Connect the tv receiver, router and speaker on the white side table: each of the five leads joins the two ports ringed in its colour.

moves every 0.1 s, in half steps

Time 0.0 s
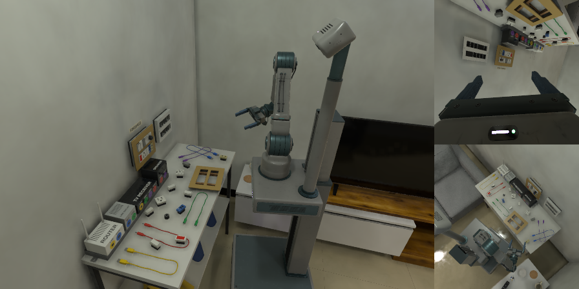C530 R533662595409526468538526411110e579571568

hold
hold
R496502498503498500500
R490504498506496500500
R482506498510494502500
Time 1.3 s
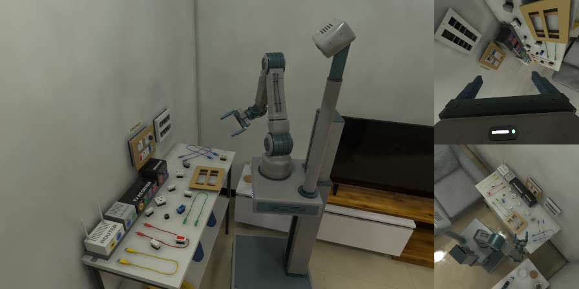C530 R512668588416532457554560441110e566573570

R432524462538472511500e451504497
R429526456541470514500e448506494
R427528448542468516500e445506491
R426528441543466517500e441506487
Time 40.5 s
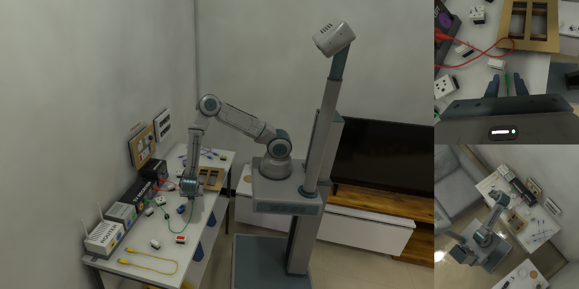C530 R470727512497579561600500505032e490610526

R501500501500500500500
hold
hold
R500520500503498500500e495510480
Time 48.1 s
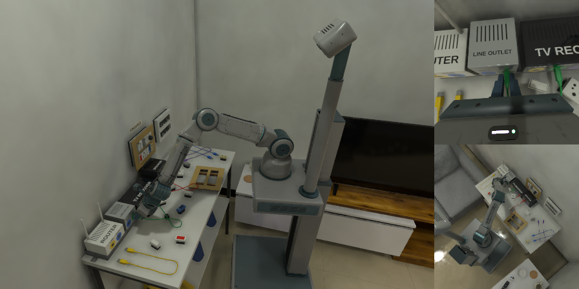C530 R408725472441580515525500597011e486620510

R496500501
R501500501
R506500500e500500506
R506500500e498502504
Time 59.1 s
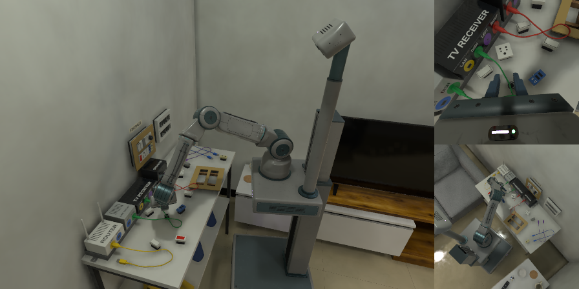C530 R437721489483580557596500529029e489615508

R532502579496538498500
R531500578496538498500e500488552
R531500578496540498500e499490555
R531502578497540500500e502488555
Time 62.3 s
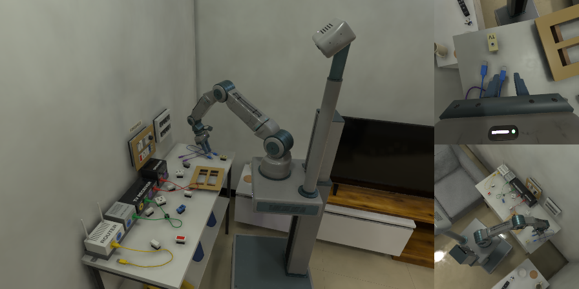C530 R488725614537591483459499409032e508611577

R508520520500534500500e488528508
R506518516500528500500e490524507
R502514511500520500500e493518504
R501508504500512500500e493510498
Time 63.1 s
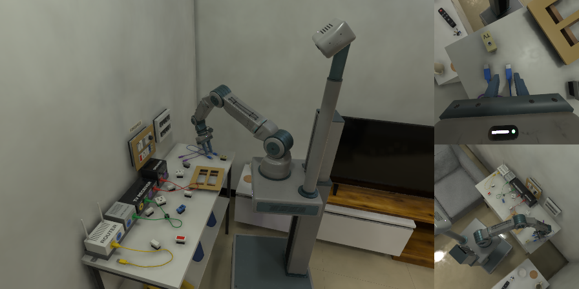C530 R489730618532591475439499421032e505617577

hold
hold
hold
R499516496
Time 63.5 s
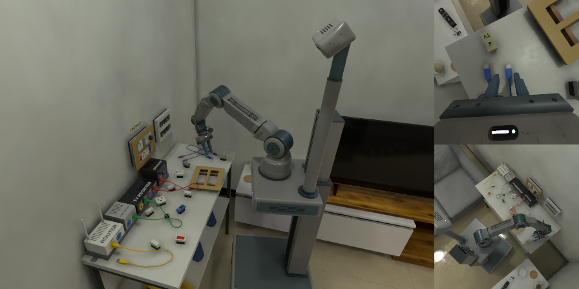C530 R489730618532591475439499420032e504617577

R499532490500498500494
R498538489
R499532493
R500518497
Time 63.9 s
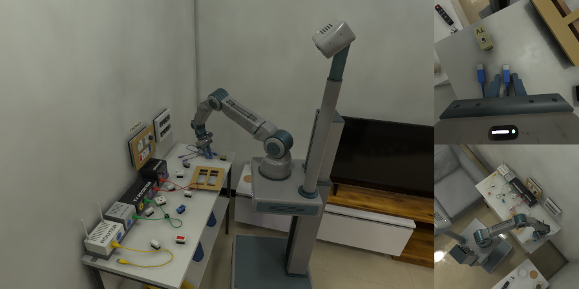C530 R489737616533591475440499420026e502621577

hold
R501502499500500500495
hold
R500504497500500500479
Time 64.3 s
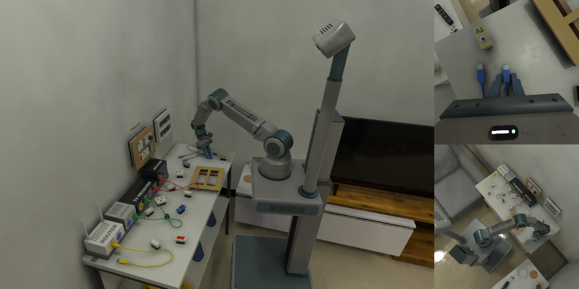C530 R489737616533591475440500420014e502622577

hold
hold
hold
R500502497
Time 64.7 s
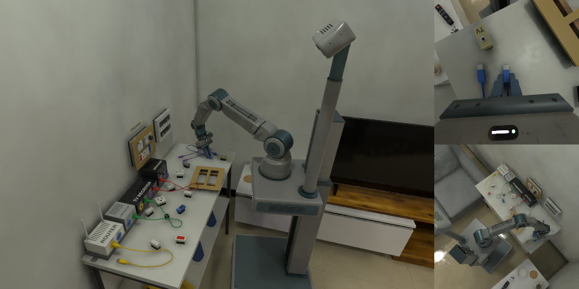C530 R489737616533591475440500420014e502622577

R500492497
R500478497
R500460500
R501452501
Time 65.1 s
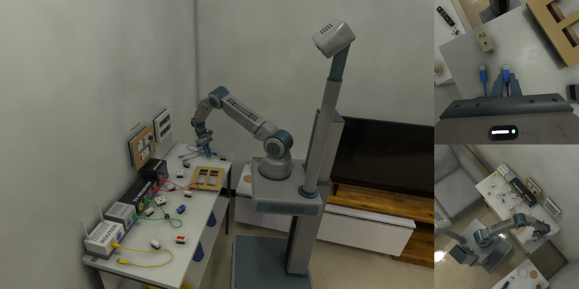C530 R489731616532591475440499420014e503618576

R500466500
hold
hold
hold
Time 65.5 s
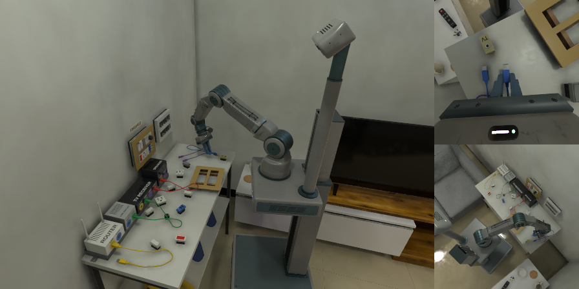C530 R489728616533591475440499420014e504616575

R499476525500492500500
R495452551500486500500
R495436568500482500500
R494430573500478500500
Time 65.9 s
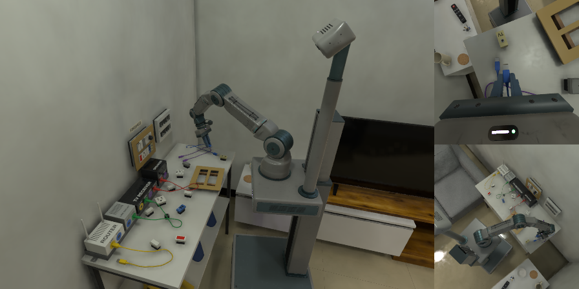C530 R488718626535591479449499414014e505615577

R493424578501474501500
R493420575501474501500
R496416566500470500500e519496521
R498412557500466500500
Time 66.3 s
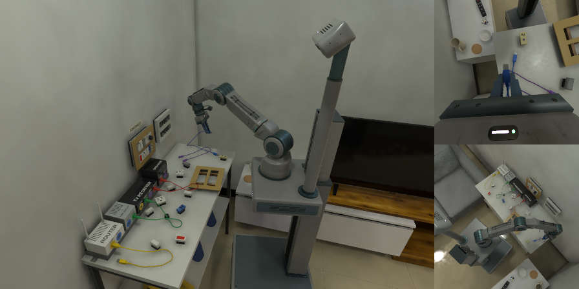C530 R487701642538591486468499405014e509615581

R500410544500464500500
R499412531500464500500
R499418517501464499500
R501420510501464499500
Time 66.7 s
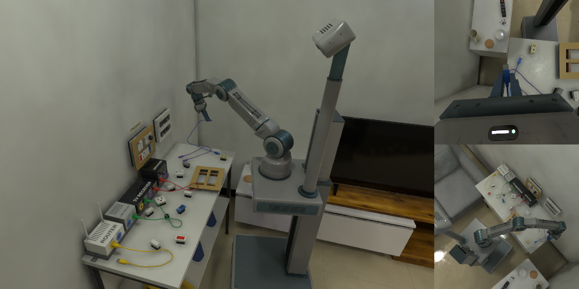C530 R486682647541591498495500400014e512609580

R503422503500462500500
R501422501500462500500
R501424499500462500500
R501424499500464500500
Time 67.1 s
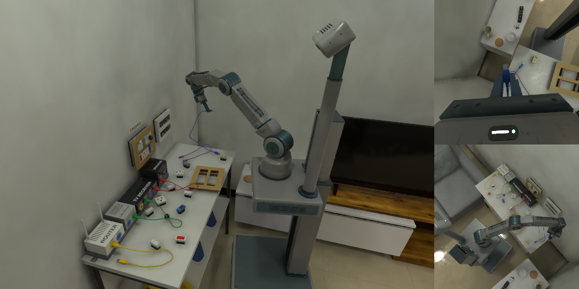C530 R487666648540591509523499403014e515599574

R501422501500464500500
R501424501500464500500
R500424500500462500500
R500424500501462501500
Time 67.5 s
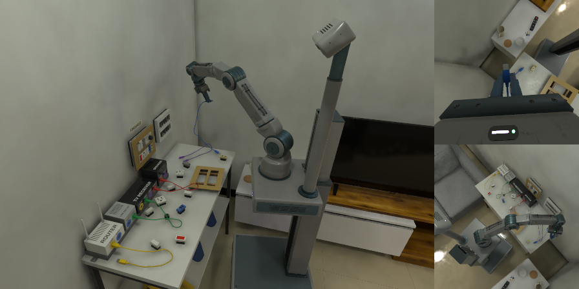C530 R487649648536591519548499413014e520591569

R500422500501464501500
R500422500500464500500
R500422500500462500500
R500424500500462500500e532472490
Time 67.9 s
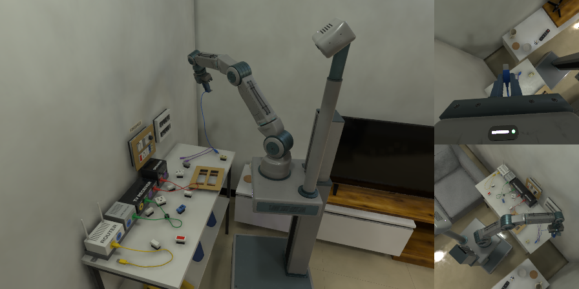C530 R487633648529591528571500429014e526584564

R501422501500464500500
R501424501500464500500
R500426500500464500500
R500428497500466500500
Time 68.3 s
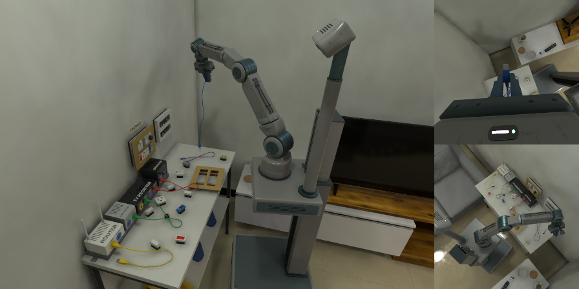C530 R487616648521591535587500450014e532579563

R500438500500470500500
R500452500500476500500
R500474500
hold
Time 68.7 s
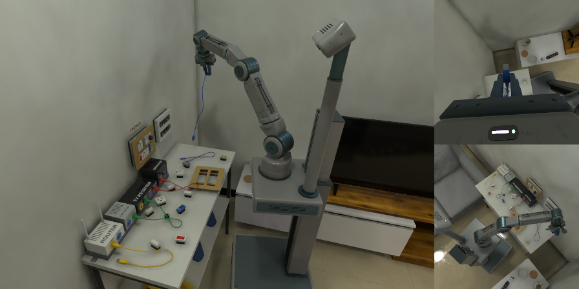C530 R487608648515591537593499463014e534578562

R499502501500500500500
hold
hold
hold
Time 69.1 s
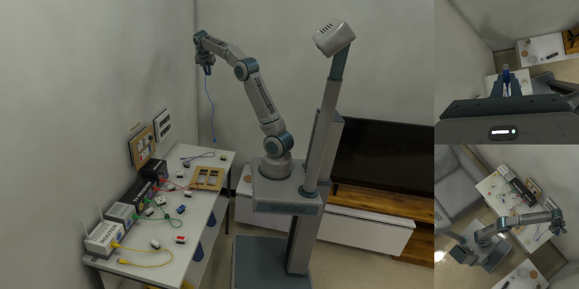C530 R487608648515591537593499463014e534578562

hold
hold
hold
hold
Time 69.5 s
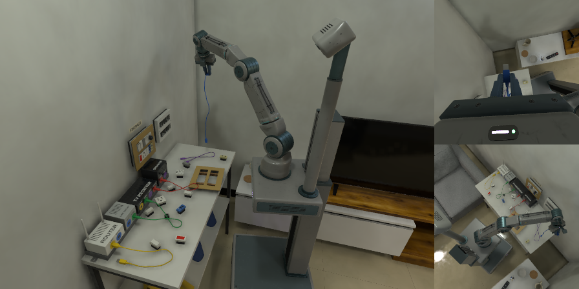C530 R487608648515591537593499463014e534578562

hold
hold
hold
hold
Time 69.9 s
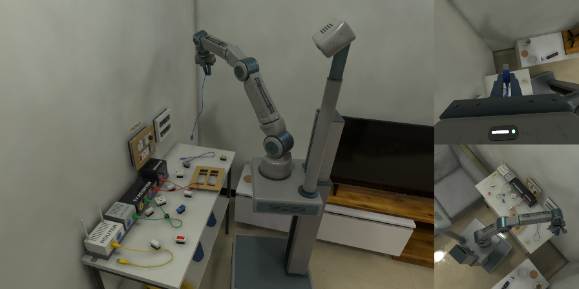C530 R487608648515591537593500463014e534578562

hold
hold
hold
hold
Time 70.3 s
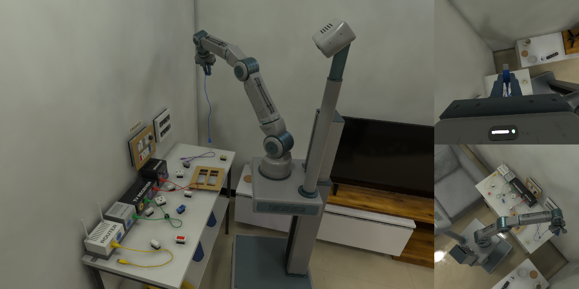C530 R487608648515591537593499463014e534578562

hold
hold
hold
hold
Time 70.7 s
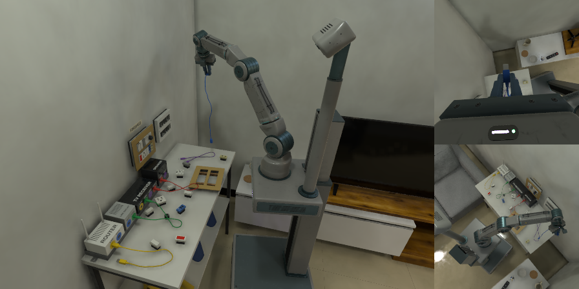C530 R487608648515591537593499463014e534578562

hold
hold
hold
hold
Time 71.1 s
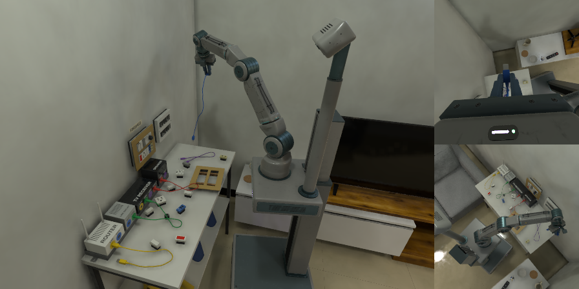C530 R487608648515591537593499463014e534578562

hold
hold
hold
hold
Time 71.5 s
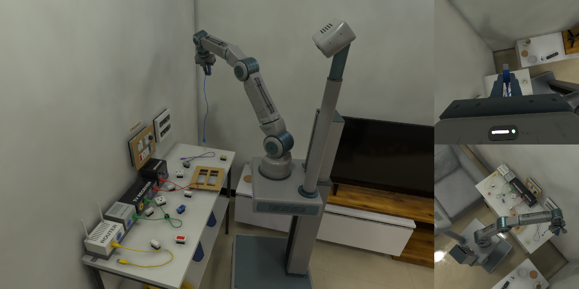C530 R487608648515591537593499463014e534578562

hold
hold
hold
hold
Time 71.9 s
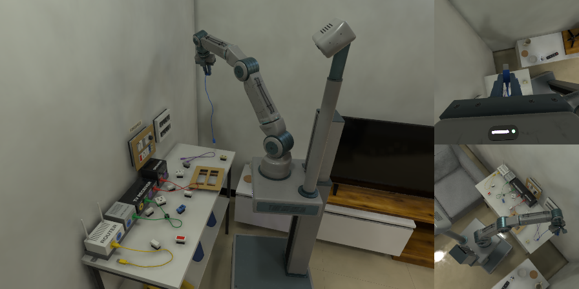C530 R487608648515591537593499463014e534578562

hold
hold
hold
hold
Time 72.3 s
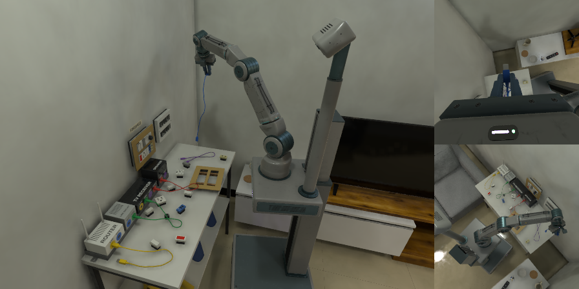C530 R487608648515591537593499463014e534578562

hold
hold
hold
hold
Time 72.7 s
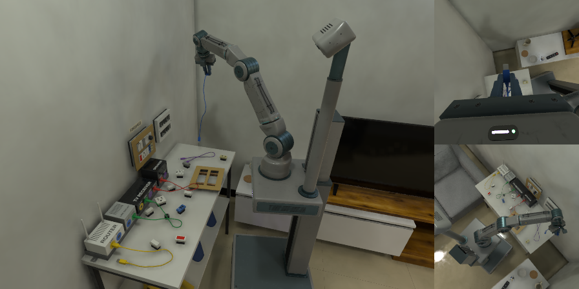C530 R487608648515591537593499463014e534578562

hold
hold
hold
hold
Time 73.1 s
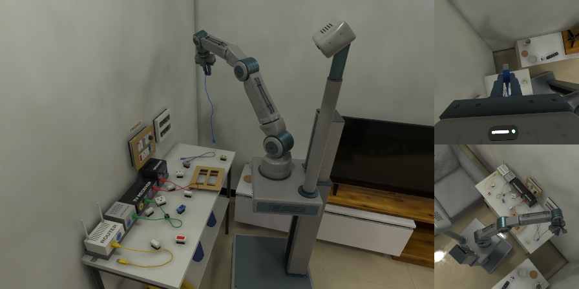C530 R487608648515591537593499463014e534578562

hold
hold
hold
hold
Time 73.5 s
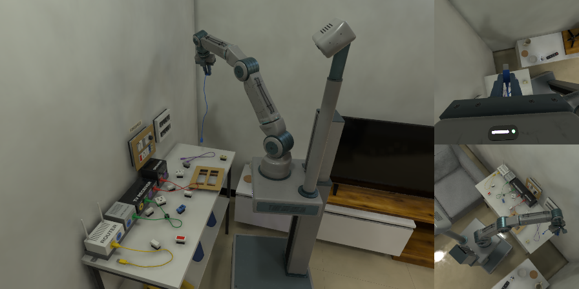C530 R487608648515591537593499463014e534578562

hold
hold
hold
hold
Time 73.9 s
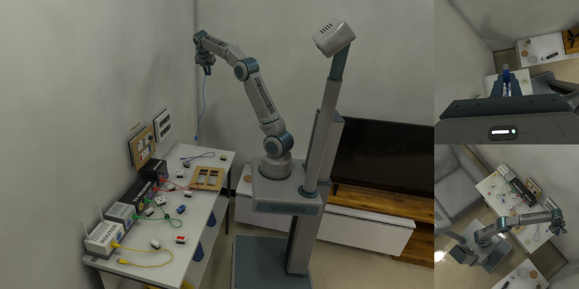C530 R487608648515591537593499463014e534578562

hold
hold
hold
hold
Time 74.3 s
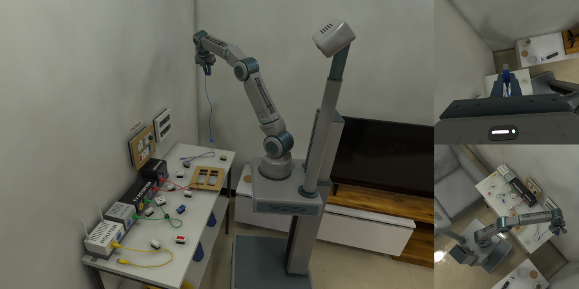C530 R487608648515591537593499463014e534578562

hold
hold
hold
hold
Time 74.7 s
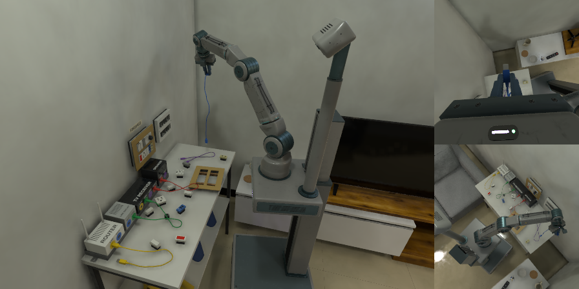C530 R487608648515591537593499463014e534578562

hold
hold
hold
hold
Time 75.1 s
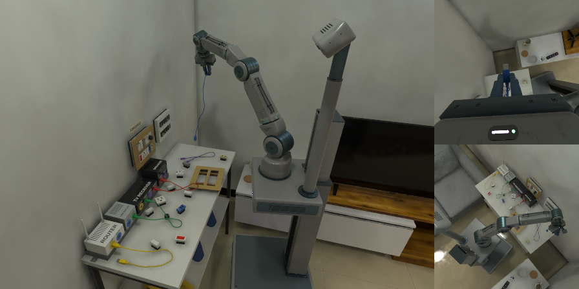C530 R487608648515591537593500463014e534578562

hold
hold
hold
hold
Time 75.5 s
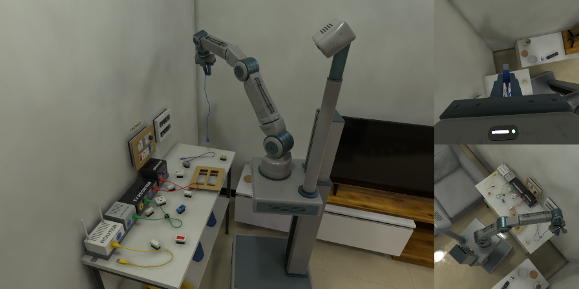C530 R487608648515591537593499463014e534578562

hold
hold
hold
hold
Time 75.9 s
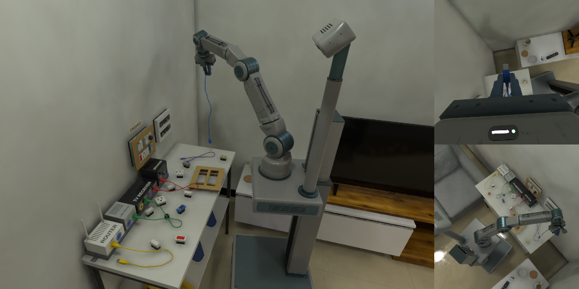C530 R487608648515591537593499463014e534578562

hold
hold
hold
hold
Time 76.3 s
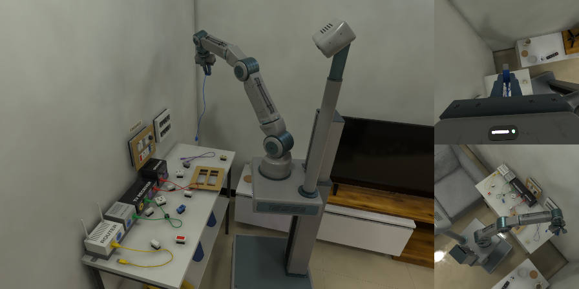C530 R487608648515591537593500463014e534578562

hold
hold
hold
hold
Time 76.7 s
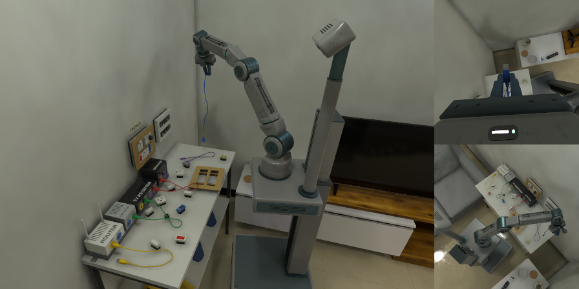C530 R487608648515591537593499463014e534578562

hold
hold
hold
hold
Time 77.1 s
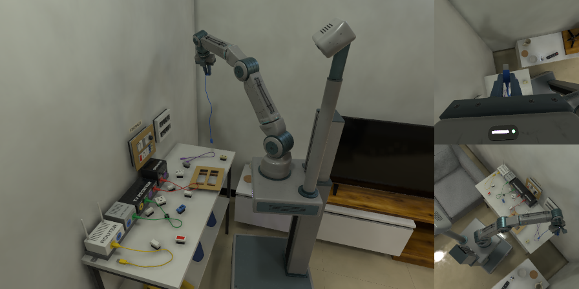C530 R487608648515591537593499463014e534578562

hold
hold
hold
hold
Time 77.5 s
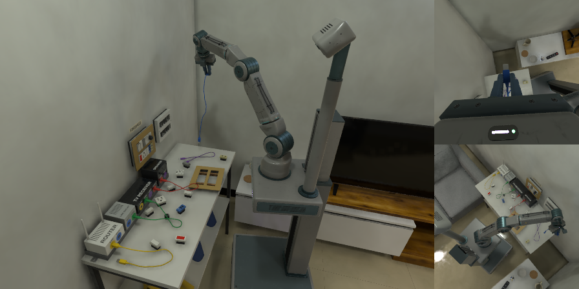C530 R487608648515591537593499463014e534578562

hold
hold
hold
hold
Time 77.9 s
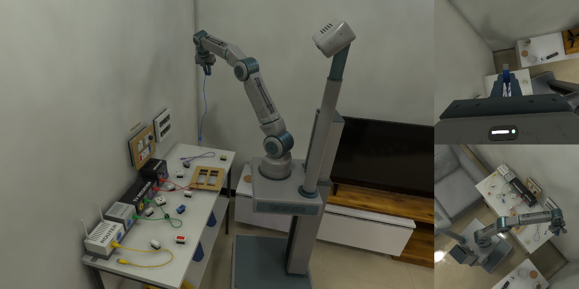C530 R487608648515591537593499463014e534578562

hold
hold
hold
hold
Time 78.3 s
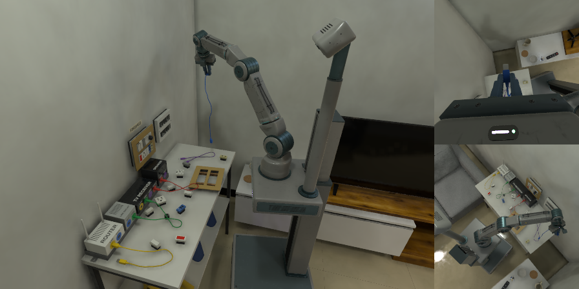C530 R487608648515591537593499463014e534578562

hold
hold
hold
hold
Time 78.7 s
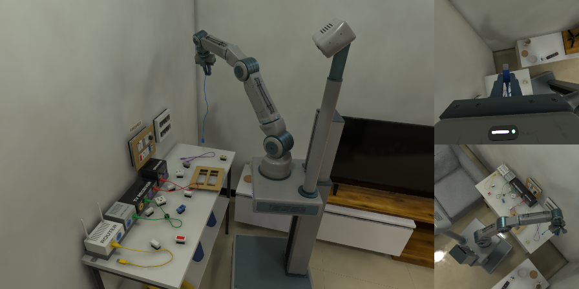C530 R487608648515591537593499463014e534578562

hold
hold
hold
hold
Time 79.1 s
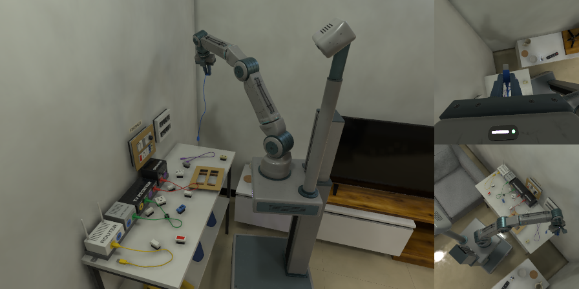C530 R487608648515591537593500463014e534578562

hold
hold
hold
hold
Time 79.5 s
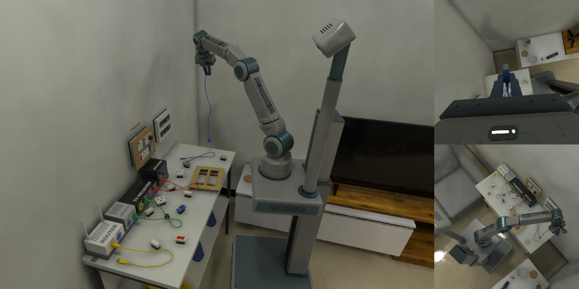C530 R487608648515591537593499463014e534578562

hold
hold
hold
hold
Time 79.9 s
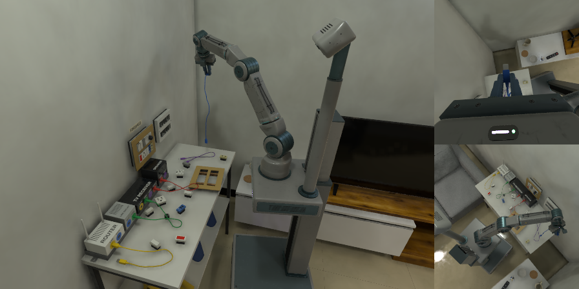C530 R487608648515591537593499463014e534578562

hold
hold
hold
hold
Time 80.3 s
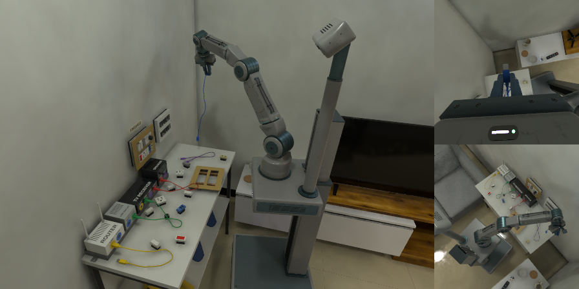C530 R487608648515591537593500463014e534578562

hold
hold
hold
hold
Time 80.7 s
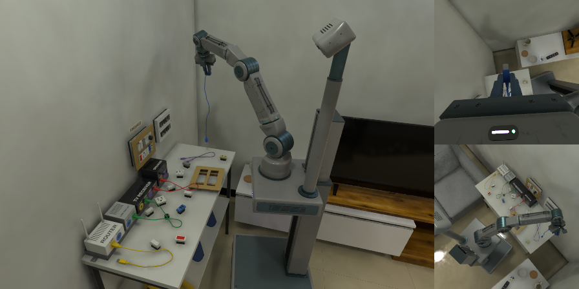C530 R487608648515591537593499463014e534578562

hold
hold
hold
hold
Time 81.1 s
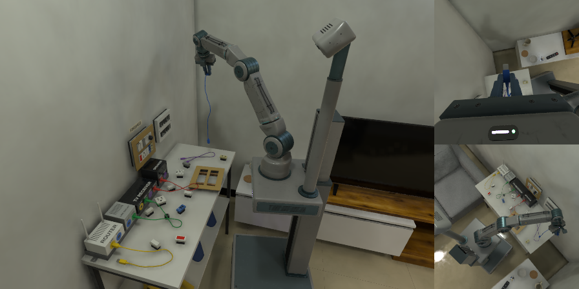C530 R487608648515591537593499463014e534578562

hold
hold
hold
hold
